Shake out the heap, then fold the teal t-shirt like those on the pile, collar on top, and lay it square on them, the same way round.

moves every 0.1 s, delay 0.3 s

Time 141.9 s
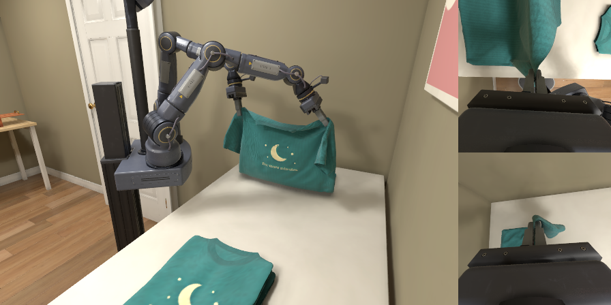C520 R596562491559579484456515412003e486495504 L513562538514595474450484415002e433479574

R487519479499501505500 L487519478495502506500
R486519479499501504500 L487519479495501506500
R487519480499501504500 L487519480494501506500
R486519479498501504500 L486519479494501505500
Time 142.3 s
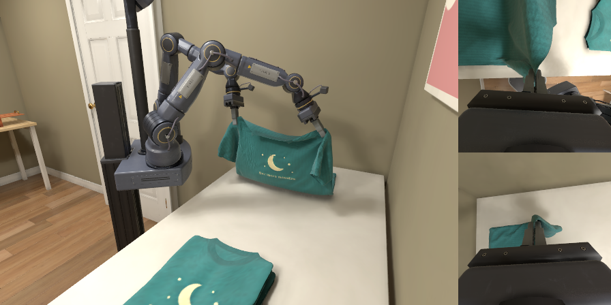C520 R592569483554582482454511412003e486495501 L508569530506594467450474417002e436480571

R486519479498501505500 L486519479495501505500
R487517480499501504500 L487518480495502506500
R492510488 L492511488
R496503496500500501500
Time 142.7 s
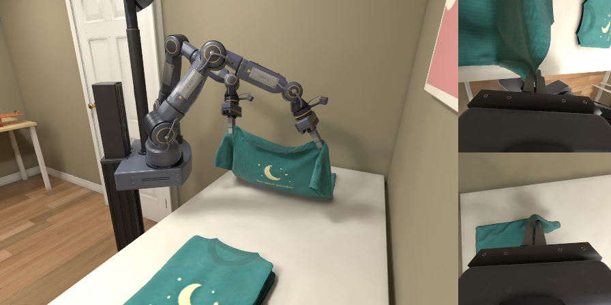C520 R586579473548585480452506412003e487495497 L502579520497591459452463421002e442483567

R498499501 L498499501
hold
hold
hold
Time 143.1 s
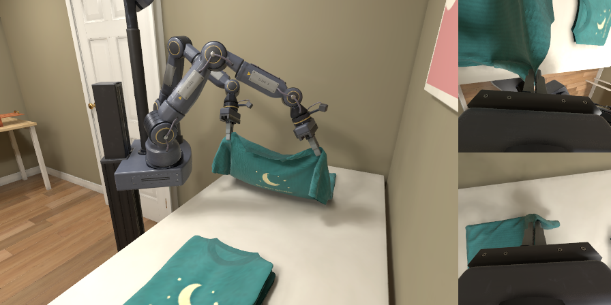C520 R584582469546587480452505412003e488496495 L500582517493590457452459422002e445484566

hold
R499498502
hold
R499499501
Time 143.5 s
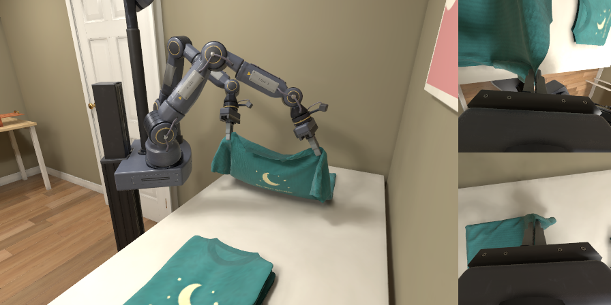C520 R584582469545587480452505412003e488496495 L500582517493590457452459422002e445484566

L499499501
hold
hold
hold
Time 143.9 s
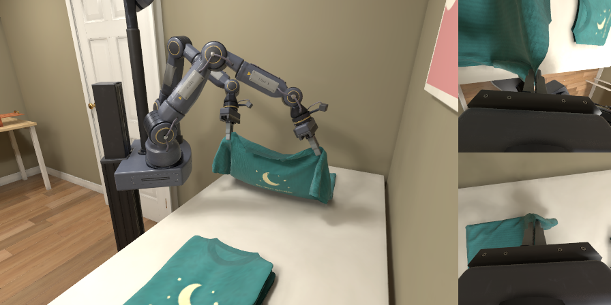C520 R584582470546587480452505412003e488496495 L500582517493590457452459422002e445484566

hold
hold
R499498501 L499499502
R500498502 B499499500
